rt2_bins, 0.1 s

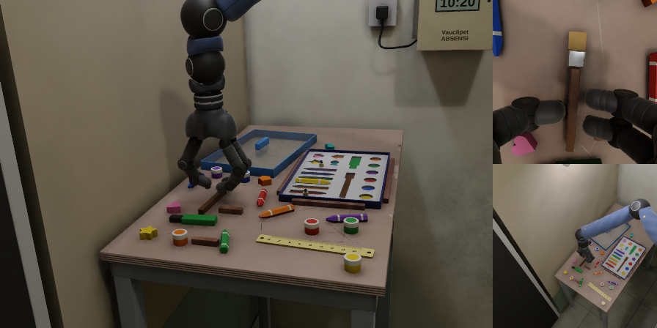R 849 -342 33, -1 0 -100, -100 7 1, 18, tips 0 -21 159, 15 19 160, -15 19 160. Base. Camera 464 622 437, 29 -90 -32, -96 -29 -5

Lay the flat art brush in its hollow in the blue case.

0 129 127 125 128 128 128 226 128 128 128 128 128 128 128 128 128 128 128 128
